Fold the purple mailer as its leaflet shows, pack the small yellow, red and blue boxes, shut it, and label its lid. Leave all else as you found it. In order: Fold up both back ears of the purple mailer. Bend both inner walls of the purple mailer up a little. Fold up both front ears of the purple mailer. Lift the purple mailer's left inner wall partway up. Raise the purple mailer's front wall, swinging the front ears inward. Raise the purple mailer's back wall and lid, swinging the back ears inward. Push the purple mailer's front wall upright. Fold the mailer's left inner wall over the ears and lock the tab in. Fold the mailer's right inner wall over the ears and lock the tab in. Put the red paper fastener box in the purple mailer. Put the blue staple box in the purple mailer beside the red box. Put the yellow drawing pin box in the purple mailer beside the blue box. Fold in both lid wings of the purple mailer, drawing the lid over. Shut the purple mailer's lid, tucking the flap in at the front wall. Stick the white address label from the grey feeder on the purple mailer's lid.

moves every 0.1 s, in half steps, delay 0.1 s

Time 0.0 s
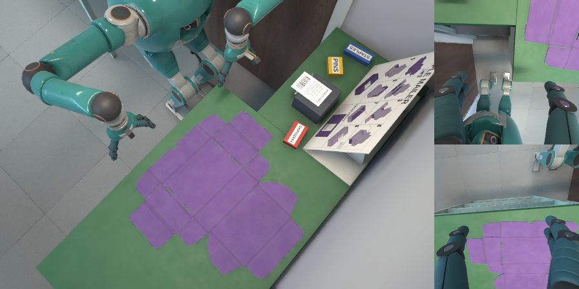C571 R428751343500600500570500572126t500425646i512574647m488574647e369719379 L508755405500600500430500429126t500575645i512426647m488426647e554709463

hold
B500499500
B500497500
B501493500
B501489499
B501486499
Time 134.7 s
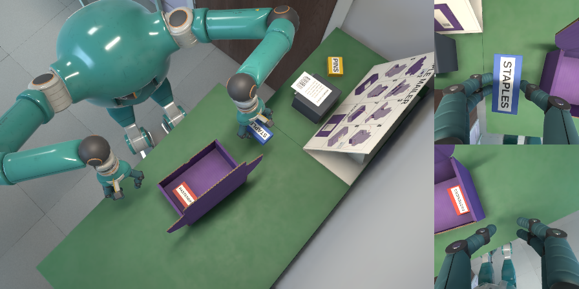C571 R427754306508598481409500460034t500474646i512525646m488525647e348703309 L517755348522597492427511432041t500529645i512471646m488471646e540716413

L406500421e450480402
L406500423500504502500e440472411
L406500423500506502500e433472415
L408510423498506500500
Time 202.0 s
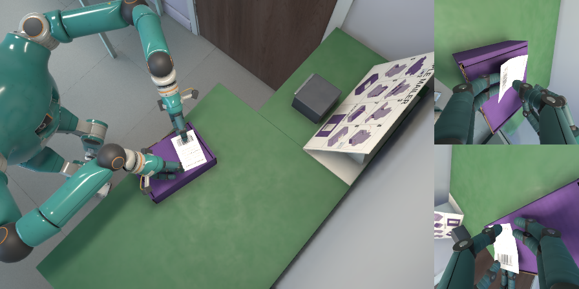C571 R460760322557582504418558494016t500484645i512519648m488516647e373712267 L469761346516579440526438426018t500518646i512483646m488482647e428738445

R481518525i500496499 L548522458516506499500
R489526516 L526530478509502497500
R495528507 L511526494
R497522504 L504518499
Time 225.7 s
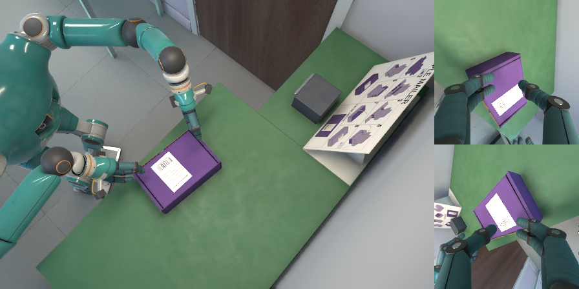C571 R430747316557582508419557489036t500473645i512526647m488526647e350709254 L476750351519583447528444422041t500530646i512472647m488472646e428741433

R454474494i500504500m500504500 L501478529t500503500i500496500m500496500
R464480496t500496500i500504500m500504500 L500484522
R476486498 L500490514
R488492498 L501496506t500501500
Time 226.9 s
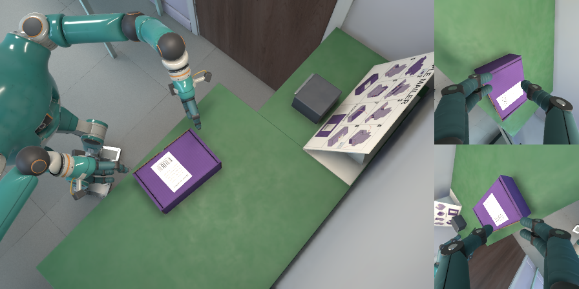C571 R422742315556582508419557489045t500468645i512531647m488531647e345709252 L476746356519583447528444422048t500533646i512468647m488468647e428740437

hold
hold
hold
hold
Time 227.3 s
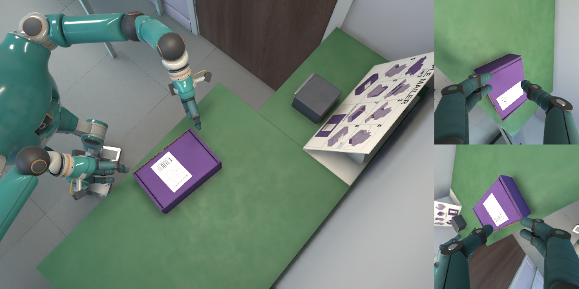C571 R422742315556582508419557489045t500468645i512531647m488531647e345709252 L476746356519583447528444422048t500533646i512468647m488468647e428740437

done
